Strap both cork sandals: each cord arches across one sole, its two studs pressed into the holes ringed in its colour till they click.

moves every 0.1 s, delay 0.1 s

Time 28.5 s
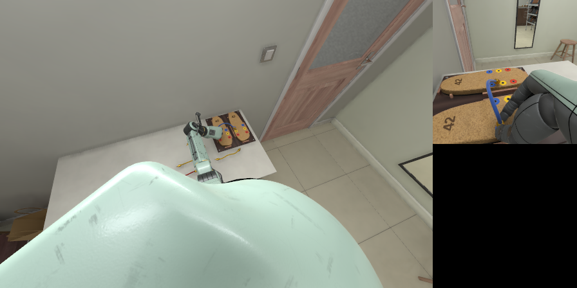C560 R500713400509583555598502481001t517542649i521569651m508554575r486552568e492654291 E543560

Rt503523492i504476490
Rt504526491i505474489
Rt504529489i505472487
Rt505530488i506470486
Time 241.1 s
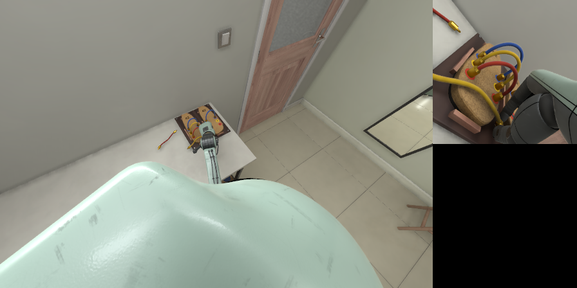C560 R487701385523592533461478590004t520539649i521570651m508554576r486552567e505665257 E543560

Ri500501500
Rt500496500i499504500
Rt500493500i499509499m500501504r500498505
Rt499494500m500498508r500497507
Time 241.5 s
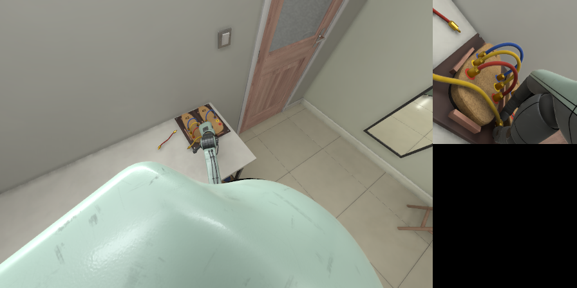C560 R487701385523592533461478590006t520538649i521572651m508554576r486552567e505665257 E543560

Rt499497500i499505500m500496507r500497508
Rt500501500i500501500m499499507r500499507
Rt500501500
R500498500500500498500m500501504r500500503
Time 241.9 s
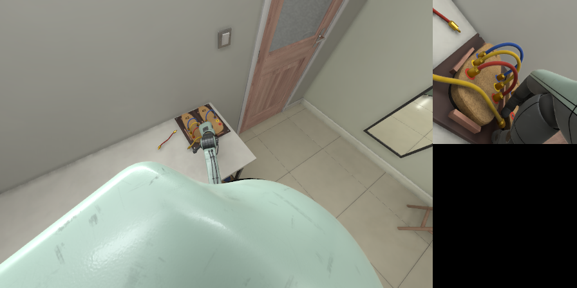C560 R487701385523592533461478590014t520532649i520580650m508552584r486548577e505665257 E543560

R501495499502499494500
R501492499504499491500m500500502r500500501
R500491498504499490500m500500502
R501492498503500491500
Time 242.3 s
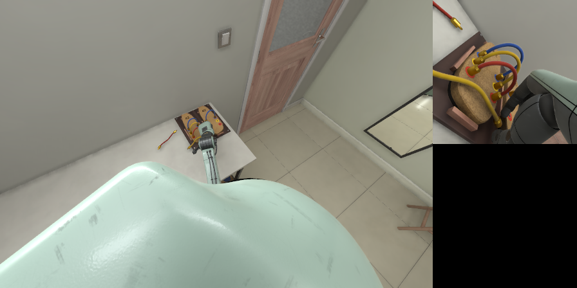C560 R488699385530588536459478589014t520533649i521579650m508553588r486548580e505666256 E543560

R500496499
hold
hold
hold
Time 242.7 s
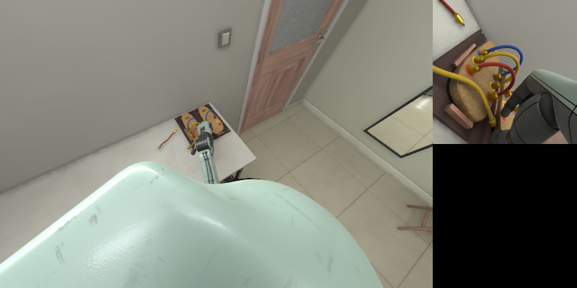C560 R488697385537585538457479588014t520533649i521579650m508552590r486548580e505666255 E543560

R499501499504496500500
R498501497509491501500
R499502496511490501500
R498503496511490501500
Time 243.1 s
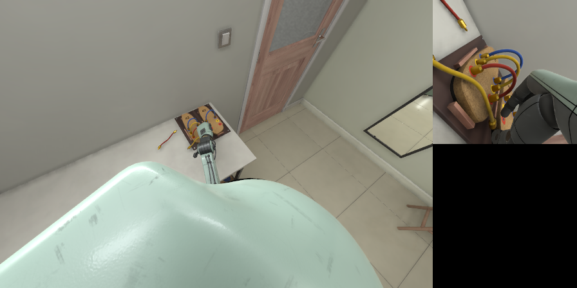C560 R487697384533581548450472582014t520533649i521579650m508552590r486548580e506666251 E543560

R498506498508492501500
R499508501505495501500
R499509503
R499508503
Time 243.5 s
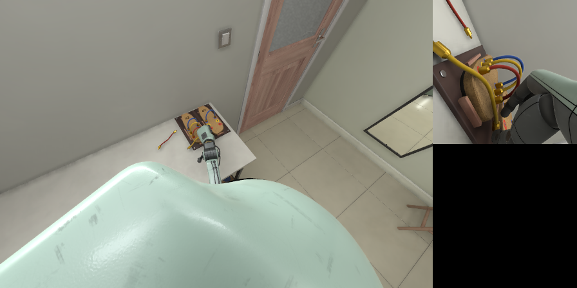C560 R486700384526576559443463573014t520533649i521579650m508552590r486548580e507666245 E543560

hold
R500501500
Rt500502500i500498500
Rt499505500i500495500
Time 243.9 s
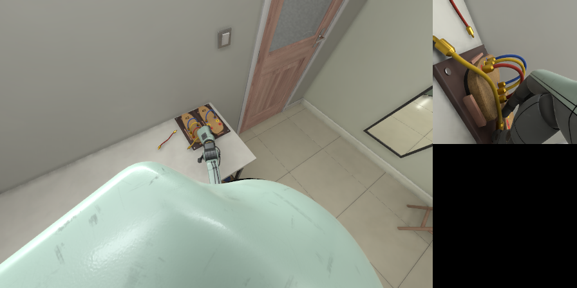C560 R486701385526576560443463573013t520533649i521579650m508552590r486548580e507666246 E543560

hold
Rt500505500i501495500
Rt500504500i500495500
Rt500504500i500495500
